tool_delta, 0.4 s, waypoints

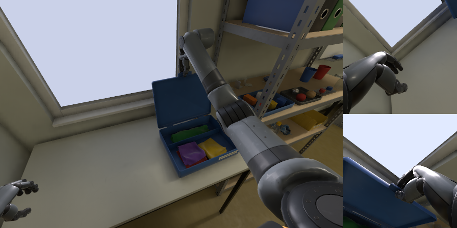R 65 331 728, -3 100 4, -38 -4 93, 6, tips 17 37 123, 24 58 125, 6 61 125, -14 59 121. L -450 505 178, -8 95 29, 26 30 -92, 40, tips 16 -19 123, 26 -75 125, 6 -75 125, -15 -75 121. Base. Head -22 40. Camera 1500, 0 64 77, 100 0 0

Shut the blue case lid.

R496483494494499500494t502509497i500494498m500496498r500498499 L499499500500500500501t500500500i500500500m500500500r500500500 B500500500
